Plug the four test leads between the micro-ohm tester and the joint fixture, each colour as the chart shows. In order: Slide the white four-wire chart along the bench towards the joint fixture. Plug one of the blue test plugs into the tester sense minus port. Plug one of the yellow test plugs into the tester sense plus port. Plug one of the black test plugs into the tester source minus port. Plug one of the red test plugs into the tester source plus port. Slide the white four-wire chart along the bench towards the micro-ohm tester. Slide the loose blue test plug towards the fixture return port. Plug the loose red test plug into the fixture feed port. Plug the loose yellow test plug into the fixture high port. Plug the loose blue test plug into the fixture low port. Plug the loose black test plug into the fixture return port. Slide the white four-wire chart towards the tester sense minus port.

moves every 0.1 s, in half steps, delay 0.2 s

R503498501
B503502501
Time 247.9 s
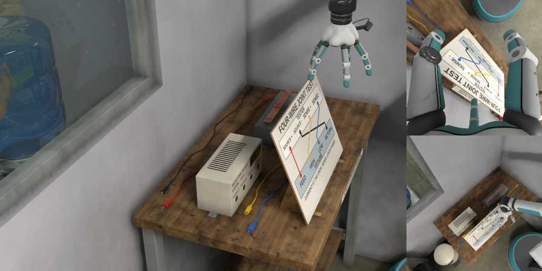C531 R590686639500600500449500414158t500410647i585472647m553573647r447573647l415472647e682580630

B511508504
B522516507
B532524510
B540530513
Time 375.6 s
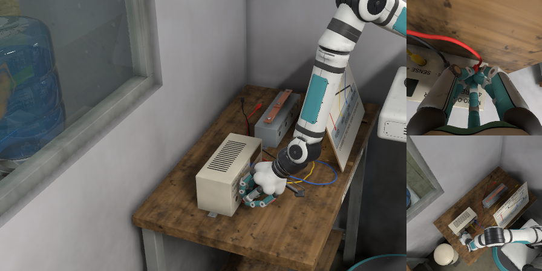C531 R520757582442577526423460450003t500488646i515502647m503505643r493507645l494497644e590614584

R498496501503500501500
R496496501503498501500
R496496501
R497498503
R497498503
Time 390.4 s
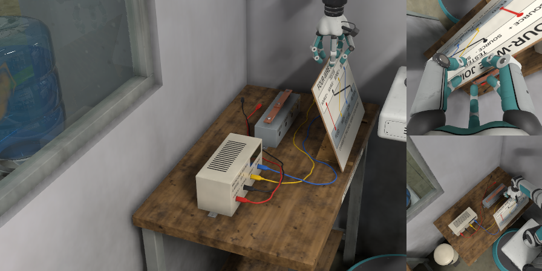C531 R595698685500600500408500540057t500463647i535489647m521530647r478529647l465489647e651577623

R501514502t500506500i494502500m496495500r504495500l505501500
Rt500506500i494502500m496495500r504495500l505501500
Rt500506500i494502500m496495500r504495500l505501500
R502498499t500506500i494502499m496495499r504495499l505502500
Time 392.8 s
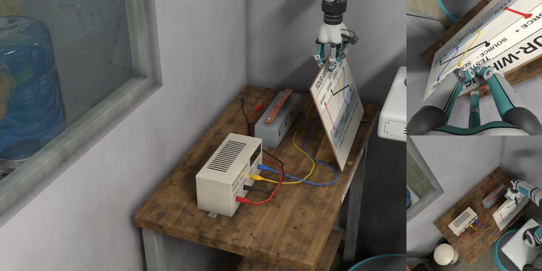C531 R595703685501600500408501539013t500493647i511496649m510516647r490516647l489496648e648577625

R491498476500502500500t500504497l506503496
R489500466500504500500i493504495
R485500456
R480498448498502501500i494505496
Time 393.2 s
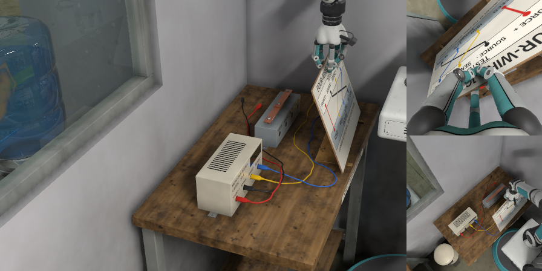C531 R593703681501600500408501540013t500494646i511496649m510516647r491516647l488497648e648577624

R477498440498504501500
R473500431
R471500426500502500500l505502497
R470500424t500503498i495506497
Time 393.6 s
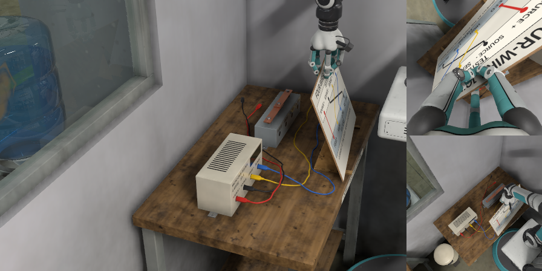C531 R588703669501600500409501542013t500494646i511495648m510515647r491517647l489498647e650577622

R469500422498502501500
R469500422
R468500423i496506497
R468500423498502501500
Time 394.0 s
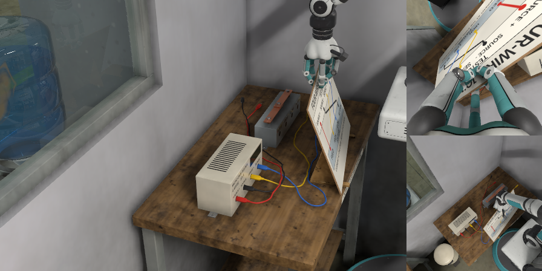C531 R581703652502600500410502543013t500494646i511495648m510515647r491517648l489499647e652577620

R468500423
R468500424499502503500i497506497
R468500424499504503500
R469500422498506501500t500502498i497507497
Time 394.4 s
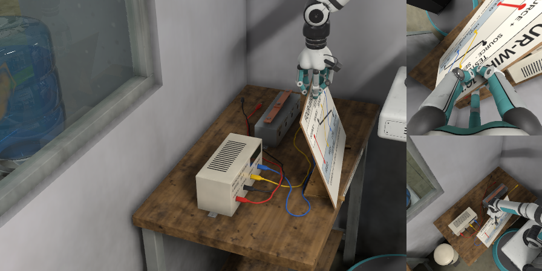C531 R574703635503600500410502543013t500494646i511495648m510515647r491517648l489499647e650577620

R469500422500506500500
R468500423499506503500
R468500424499506503500i498507498
R470500428499508503500l504501498
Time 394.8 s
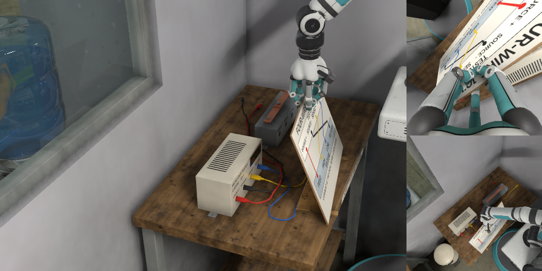C531 R566703618503600501411502546013t500494645i511495648m509515647r491517648l489499647e645577619

R472500434499508503500
R477500440499508503500
R480500450497508503500
R484500459497506503500
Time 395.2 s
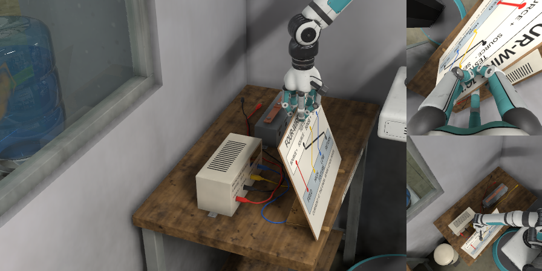C531 R559703602502600501414501551013t500494645i511495648m509515647r491517648l489499647e638578616

R488500468499506503500
R491500478
R495500487
R498500494499502503500
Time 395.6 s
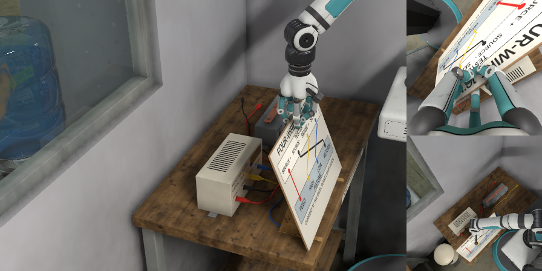C531 R555703593501600500416500555013t500494645i511495648m509515647r491517648l489499647e634579614

Rl503502498
hold
hold
R501500504500500500500
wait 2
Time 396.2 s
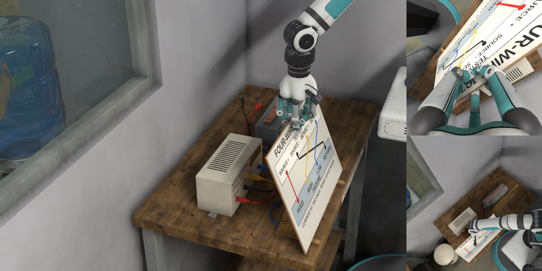C531 R555703592500600500417500555013t500494645i511495648m509515647r491517648l489498647e633579613

hold
hold
hold
hold
hold
Rl502503498
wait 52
Rl502503499
hold
hold
hold
hold
hold
Rt500500499i499506498m498495498r501493497l500502499
Rt500491500i508503500m502500499r498498498l492500500
Rt500480501i519500501m506506500r494504499l482497501
Rt500478500i523499501m507508500r492506499l479495501
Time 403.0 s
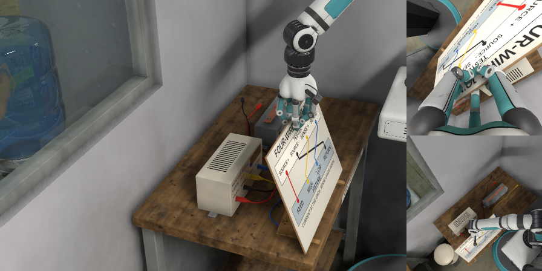C531 R555703592500600500417500555013t500493644i512495647m509515647r491517647l488498647e633579613

Rt500484501i520498501m507508501r491506500l485495501
Ri512498499m504505500r493504500l493496500
Ri505498499l499498500
Ri501498499r500501500l502498500
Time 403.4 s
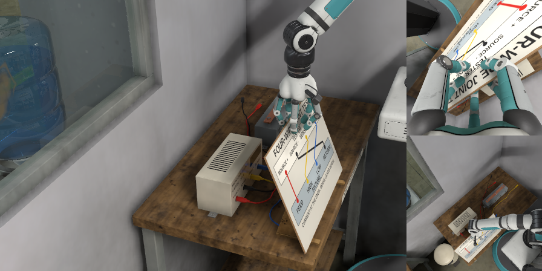C531 R555703592500600500417500555042t500470645i533492647m517523647r482523646l468494647e633579613

R503498501i498498499r502499500
Rt500501500i496499499
Ri496501500r501499500l502500499
Ri496502500
Rt500500501i497501501
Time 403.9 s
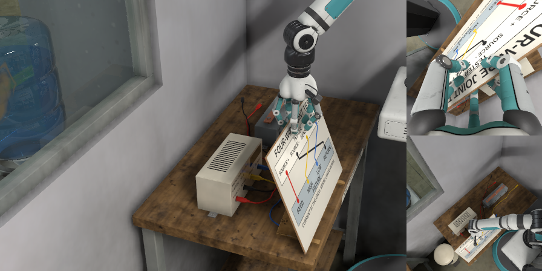C531 R555703592500600500417500556044t500470646i532490646m517524646r483524646l470492647e634579613

Rt500500501l501499500
hold
hold
Ri499500500l501500500
